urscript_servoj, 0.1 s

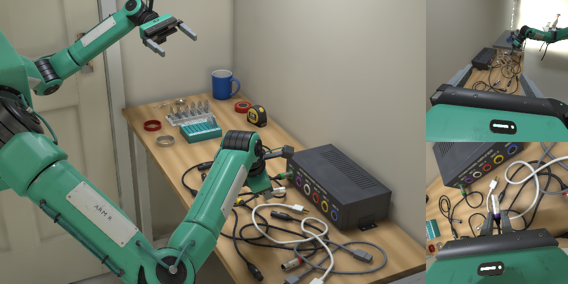R joints 37 46 -37 106 -129 76 57, 652 -275 114, 48 21 -85, -23 -91 -36, 18. L joints 45 42 -19 93 111 -73 121, 654 227 347, 23 -93 -27, -97 -18 -19, 110. Torso joints 634. Camera -27 -1276 918, 41 77 -48, 88 -47 -1
servoj([0.6541, 0.7962, -0.6399, 1.8451, -2.2585, 1.3301, 1.0011]) # right
rq_move(214) # right
servoj([0.7916, 0.7254, -0.3300, 1.6238, 1.9346, -1.2798, 2.1184]) # left
rq_move(0) # left
set_torso([0.634])

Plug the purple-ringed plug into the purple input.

servoj([0.6286, 0.7318, -0.6011, 1.6958, -2.0547, 1.0683, 0.6768]) # right
rq_move(254) # right
